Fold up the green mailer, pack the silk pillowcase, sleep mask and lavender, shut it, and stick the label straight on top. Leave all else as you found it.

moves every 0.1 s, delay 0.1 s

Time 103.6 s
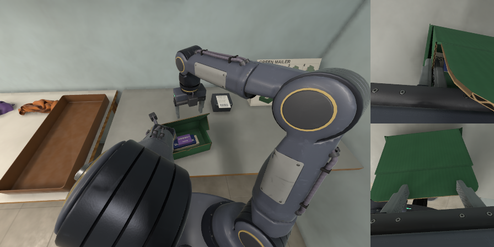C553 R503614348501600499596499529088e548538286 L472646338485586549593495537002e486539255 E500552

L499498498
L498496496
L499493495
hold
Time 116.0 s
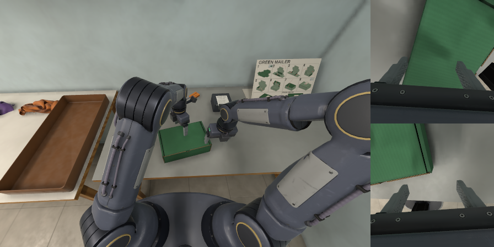C553 R535648337490599511599509509088e565536278 L491654359503600492549491413082e478553301 E500552

R504506537513523515487 L454481487504513501460
R507505538513524515500 L452483486505513502460
R507505537512523515488 L455485486505512502460
R509504536512523515500 L462487488503508501469
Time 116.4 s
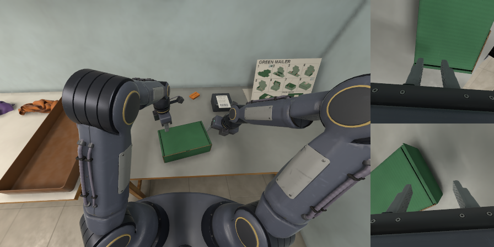C553 R538651353477591534593531480069e568539283 L472646354501600498532498405024e465543292 E500552

R511503536512523516493 L470490490501504501500
R513502537512523517500 L482494494
R515502536512523517493
R517501535512524517500
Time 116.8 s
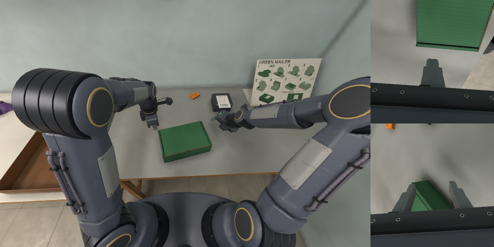C553 R543653369472578557572556459054e578545290 L462642350500600500527500404000e456538287 E500552

R518500533512523517496
R520499533513523518500
R522499531514523517500
R524499529514524517500
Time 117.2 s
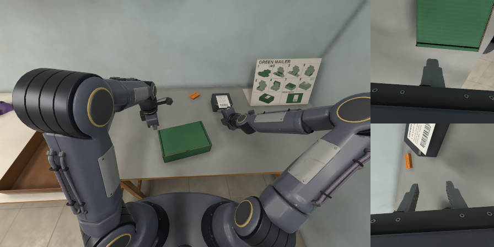C553 R551653383478560577539578451050e595559295 L462642350500600500527500404000e456538286 E500552

R524498527514523517500
R522498523513519515500
R518498516510514511500
R510499508506508506500
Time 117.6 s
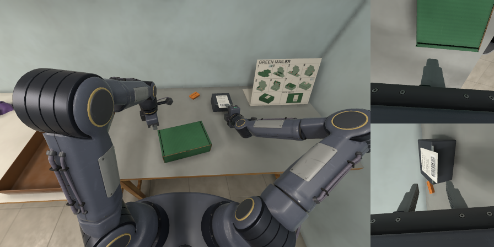C553 R561653394493541591506591460050e606575299 L462642350500600500527500404000e456538286 E500552

R503499502
hold
R499499499500500499500
hold
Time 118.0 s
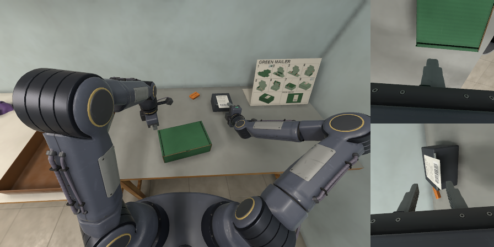C553 R563653396496537593501593463050e608580300 L462642350500600500527500404000e456538286 E500552

hold
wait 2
L498499499
Le503500500
hold
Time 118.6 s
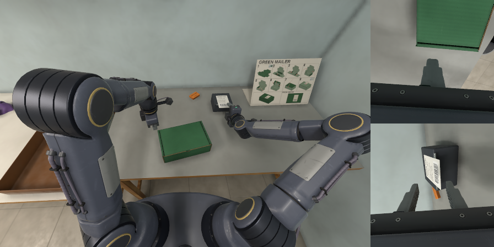C553 R563653396496537593502593463050e608580300 L462642350500600500527500404000e456538286 E500552

R499499499
L499500499
hold
R499501504
R498506514
R498510523
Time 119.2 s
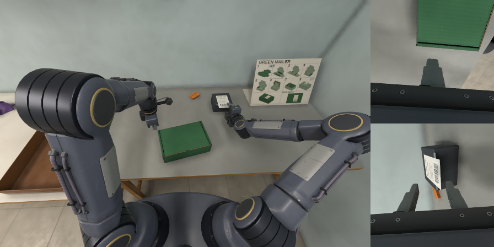C553 R563653396496537593502593463050e608580301 L462642350500600500527500404000e457538286 E500552

R498513527
R498512525
R498508519
R499504511500500500460
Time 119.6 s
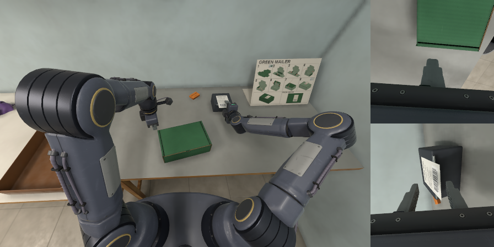C553 R562659407496538593502593462050e605587308 L462642350499600500527500404000e457538286 E500552

R499500504500501500460
R499498500500500500460
R499498499
R500499499500500500460
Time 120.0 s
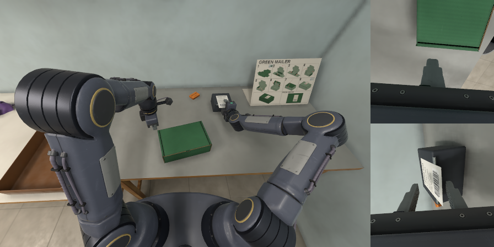C553 R562660410496538593501593462043e604588310 L462642350500600500527500404000e457538286 E500552

R499499499500500500471
hold
hold
R500495497
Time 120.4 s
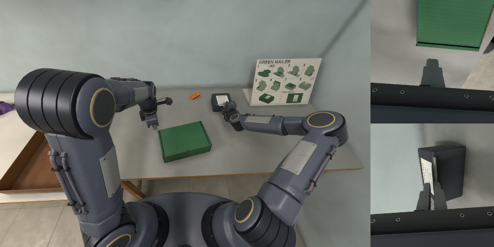C553 R562660410496538592501593462000e604588309 L462642350500600500527500404000e457538286 E500552

R500488495
R500479488
R500468481
R501465475
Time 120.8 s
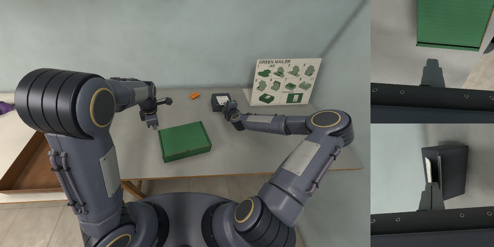C553 R562655408496538593502593462000e604584307 L462642350499600500527500404000e457538286 E500552

R501467474
R500476480
R500489491
R499497498
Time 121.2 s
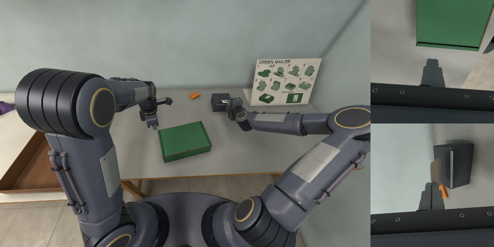C553 R563643399496538593502593462000e604571298 L462642350500600500527500404000e457538287 E500552

hold
hold
R488497490500499500500
R477496480499498500500
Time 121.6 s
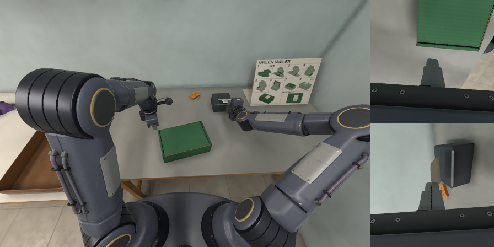C553 R563642398496538592501593462000e604570297 L462642350500600500527500404000e457538286 E500552

R466494471497497499500
R460494467496496499500
R456494464496495499500
R455494463497495499500
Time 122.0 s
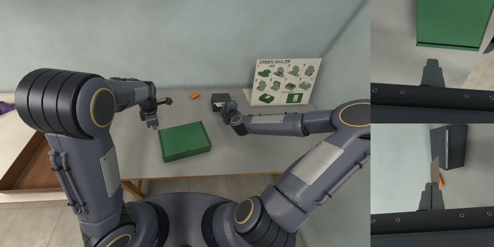C553 R550640388492541591504591459000e599564297 L462642350499600500527500404000e457538286 E500552

R456494464497495499500
R455494463496495500500
R456494464496495500500
R455494463496495499500
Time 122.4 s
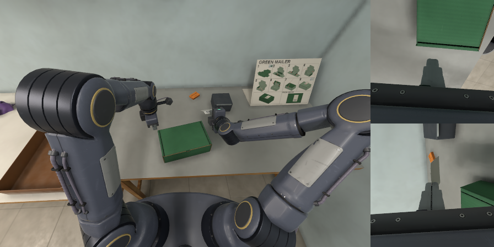C553 R531638373486546588508589455000e591558297 L462642351499600500527500404000e457538287 E500552

R455495463496495499500
R455496462496495499500e476495511
R456498463497496500500
R459501465498497500500 L502500500
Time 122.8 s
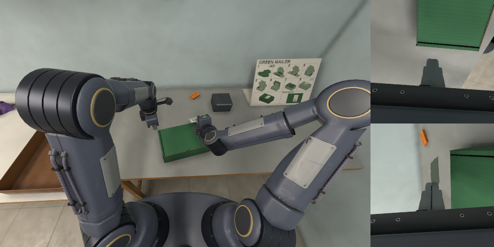C553 R513636357480551584512586451000e581553300 L462642351500600500527500404000e457538287 E500552

R468510473499498500500 L510501502
R481519483 L519502505
R492523489 L530504508
R498522491 L537506510
